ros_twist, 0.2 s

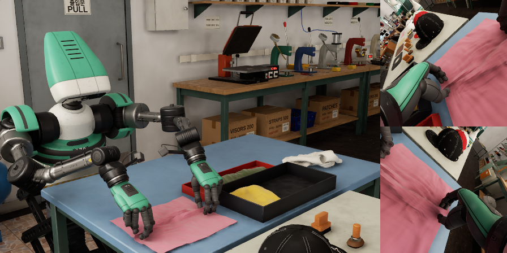R 777 -144 14, 1 1 -100, 99 12 1, 18, tips 16 33 123, 23 65 125, 6 65 124, -10 41 59, -21 40 54. L 779 85 14, 0 -2 -100, -100 9 -1, 19, tips 16 -32 123, 23 -65 125, 6 -66 124, -10 -41 59, -21 -40 53. Base. Camera 1678 -725 555, -74 63 -23, 65 76 -1

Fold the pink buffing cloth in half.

right_twist: {linear: {x: 0.002, y: 0.001, z: -0.006}, angular: {x: 0.00, y: 0.00, z: 0.00}}
right_gripper: {position: 0.023}
right_thumb: {thumb_x: -0.001, thumb_y: -0.011, thumb_z: 0.003}
right_index: {index_x: 0.001, index_y: 0.008, index_z: 0.005}
right_middle: {middle_x: 0.000, middle_y: 0.009, middle_z: 0.001}
right_ring: {ring_x: 0.001, ring_y: -0.004, ring_z: 0.006}
right_little: {little_x: -0.003, little_y: 0.001, little_z: 0.008}
left_twist: {linear: {x: 0.000, y: 0.000, z: 0.000}, angular: {x: 0.00, y: 0.00, z: 0.00}}
left_gripper: {position: 0.023}
left_thumb: {thumb_x: -0.001, thumb_y: 0.008, thumb_z: 0.002}
left_index: {index_x: 0.005, index_y: -0.009, index_z: 0.004}
left_middle: {middle_x: 0.000, middle_y: -0.006, middle_z: 0.005}
left_ring: {ring_x: 0.003, ring_y: 0.001, ring_z: 0.007}
left_little: {little_x: 0.001, little_y: 0.002, little_z: 0.006}
cmd_vel: {linear: {x: 0.000, y: 0.000}, angular: {z: 0.00}}
